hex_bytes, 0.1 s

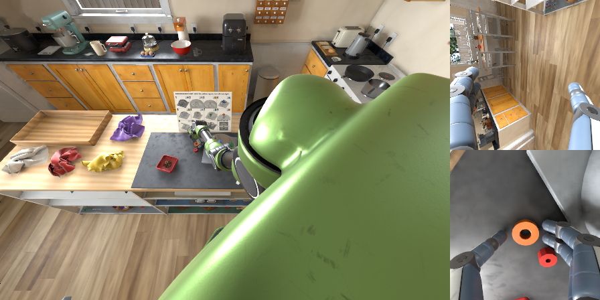R -210 895 669, 0 100 0, 81 0 -58, 51, tips 0 -35 146, 12 33 147, -12 33 147. L -544 656 -179, -82 57 9, 57 82 -6, 126, tips 0 75 145, 12 -74 147, -12 -74 147. Base. Head -54 56. Camera 922, 0 83 56, 100 0 0

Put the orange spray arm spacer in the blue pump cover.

7FE7FA7FC800800800AEC80084B8008007B38008007B2800800800800800800800000800800800800800800800800800800800800800800
